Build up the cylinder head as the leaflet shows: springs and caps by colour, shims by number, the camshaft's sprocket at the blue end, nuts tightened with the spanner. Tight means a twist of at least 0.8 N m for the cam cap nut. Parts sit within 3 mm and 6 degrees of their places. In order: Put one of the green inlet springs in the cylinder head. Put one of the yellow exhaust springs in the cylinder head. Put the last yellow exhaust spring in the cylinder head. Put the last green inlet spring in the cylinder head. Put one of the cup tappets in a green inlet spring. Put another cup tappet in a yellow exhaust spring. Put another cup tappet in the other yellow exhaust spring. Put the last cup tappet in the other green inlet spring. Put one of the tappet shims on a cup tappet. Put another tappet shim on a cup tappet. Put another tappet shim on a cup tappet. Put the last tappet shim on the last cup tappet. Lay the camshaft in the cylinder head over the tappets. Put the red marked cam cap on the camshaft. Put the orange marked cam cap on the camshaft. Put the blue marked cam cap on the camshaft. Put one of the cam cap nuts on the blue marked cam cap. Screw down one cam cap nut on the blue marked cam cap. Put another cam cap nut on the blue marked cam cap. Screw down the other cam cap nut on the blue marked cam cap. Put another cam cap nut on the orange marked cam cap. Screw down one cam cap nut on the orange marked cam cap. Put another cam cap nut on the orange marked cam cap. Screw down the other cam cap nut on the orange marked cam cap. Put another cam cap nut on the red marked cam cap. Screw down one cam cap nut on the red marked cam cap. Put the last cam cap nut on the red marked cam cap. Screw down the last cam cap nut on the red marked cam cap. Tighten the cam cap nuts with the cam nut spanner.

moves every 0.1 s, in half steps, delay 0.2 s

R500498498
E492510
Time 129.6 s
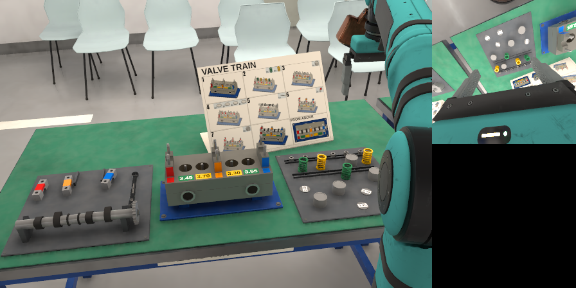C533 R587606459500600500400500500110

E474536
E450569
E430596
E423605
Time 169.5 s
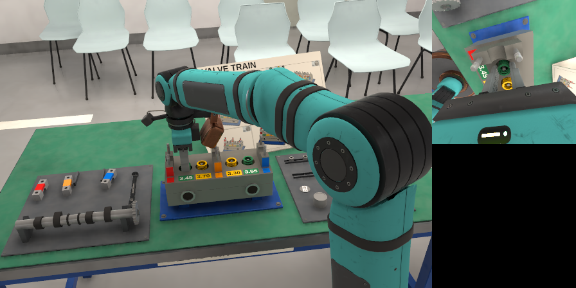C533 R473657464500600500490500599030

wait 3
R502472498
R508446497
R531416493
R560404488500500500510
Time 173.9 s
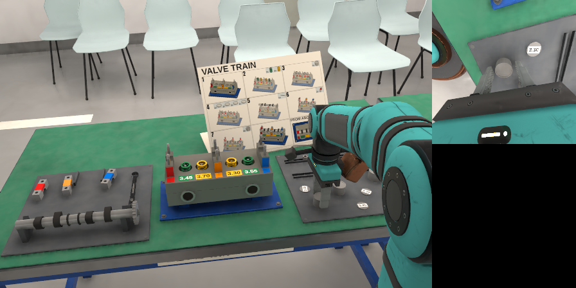C533 R562679450500600500490500599048

R500498498500500500460
R500498498500500500464
hold
hold
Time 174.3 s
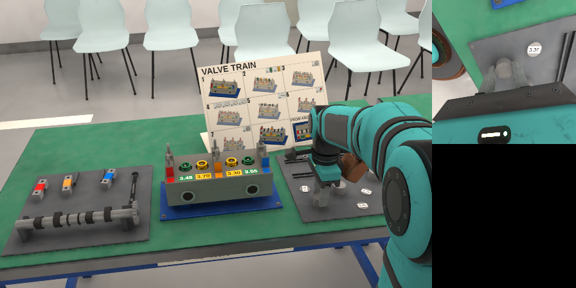C533 R562679450500600500490500599034

hold
R498474498
R496446500
R488406503
R477380508
R456366516
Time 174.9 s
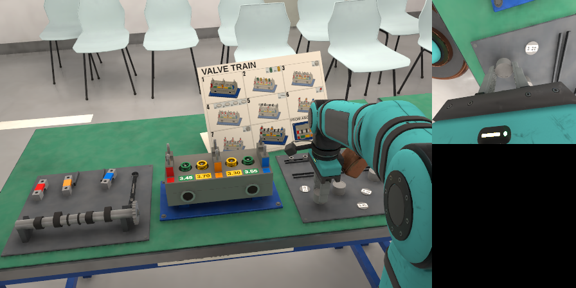C533 R561671451500600500490500599034

R435364523
R410376533
R393388539
R379408544
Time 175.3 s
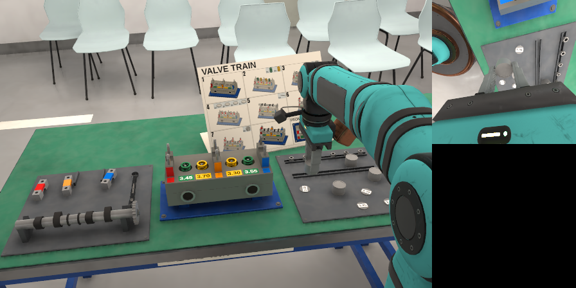C533 R551647455501600501490500599034

R370428547
R370464547
R381504544
R410550533
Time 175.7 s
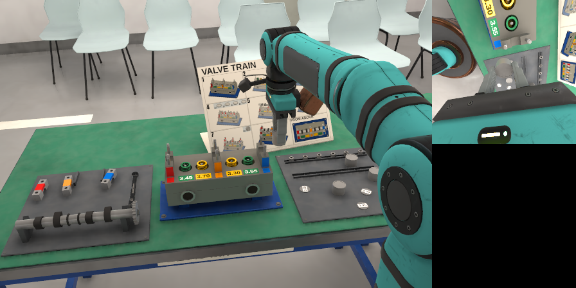C533 R529634463501600500490500599034

R441582522
R471582509
R488562503
R498532500
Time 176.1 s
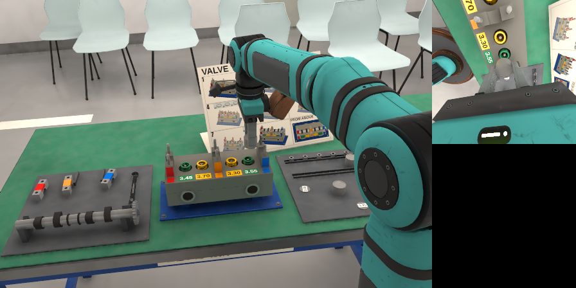C533 R516645468500600500490500599034

hold
hold
hold
R500506498
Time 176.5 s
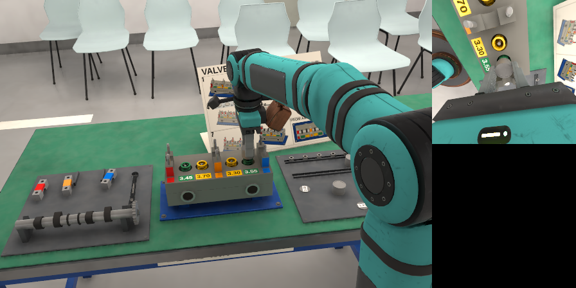C533 R516649468500600500490500599034

R502516498
R502522498
R502520498
R500518498
R500518498
